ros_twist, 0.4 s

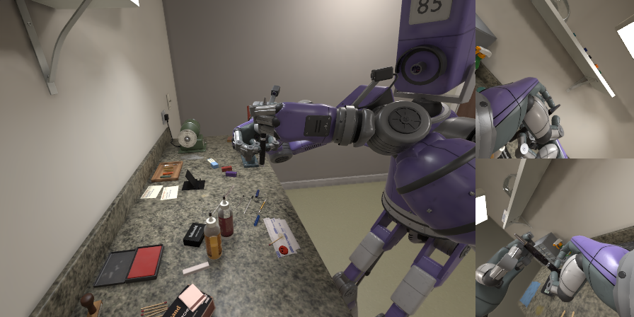R 553 -3 331, 1 97 -25, 100 0 3, 2, tips 19 34 106, 20 56 107, 7 46 62, -10 44 55. L 547 -26 418, 23 -97 0, -97 -23 -7, 10, tips 18 -29 106, 18 -65 108, 7 -44 74, -10 -40 66. Camera 746 354 503, -32 -85 -41, -93 37 -4

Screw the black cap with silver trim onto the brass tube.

right_twist: {linear: {x: 0.000, y: 0.000, z: 0.000}, angular: {x: 0.00, y: 0.00, z: 0.00}}
right_gripper: {position: 0.000}
right_thumb: {thumb_x: 0.000, thumb_y: 0.000, thumb_z: 0.000}
right_index: {index_x: 0.000, index_y: 0.000, index_z: 0.000}
right_middle: {middle_x: 0.000, middle_y: 0.000, middle_z: 0.000}
right_ring: {ring_x: 0.000, ring_y: 0.000, ring_z: 0.000}
left_twist: {linear: {x: 0.017, y: 0.015, z: 0.005}, angular: {x: -0.09, y: 0.02, z: 1.39}}
left_gripper: {position: 0.010}
left_thumb: {thumb_x: 0.000, thumb_y: 0.000, thumb_z: 0.000}
left_index: {index_x: 0.000, index_y: 0.000, index_z: 0.000}
left_middle: {middle_x: 0.000, middle_y: 0.000, middle_z: 0.000}
left_ring: {ring_x: 0.000, ring_y: 0.000, ring_z: 0.000}
